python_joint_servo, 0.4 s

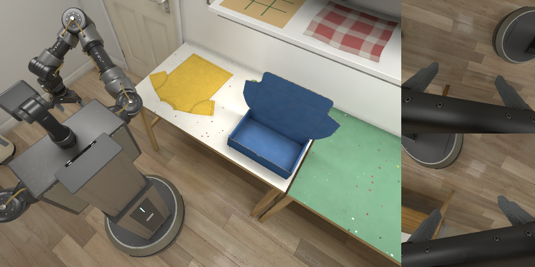R joints 123 18 -115 123 -61 19 63, 430 -130 126, 0 0 -100, 77 64 0, 110. L joints 125 22 -122 101 -67 28 84, 531 199 162, 0 0 -100, -99 -14 0, 110. Torso joints 607. Base. Camera -539 -1 1060, 33 -39 -86, -78 -63 -1
right.servo_j([2.149, 0.312, -2.006, 2.144, -1.073, 0.334, 1.097])
right.gripper.move(0.110)
left.servo_j([2.178, 0.392, -2.121, 1.771, -1.168, 0.487, 1.459])
left.gripper.move(0.110)
torso.move(0.607)
base.move(0.000, 0.000, 0.000)

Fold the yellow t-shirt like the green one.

right.servo_j([2.150, 0.315, -2.007, 2.145, -1.073, 0.334, 1.094])
left.servo_j([2.179, 0.390, -2.120, 1.771, -1.168, 0.488, 1.460])
base.move(0.020, -0.002, -0.180)
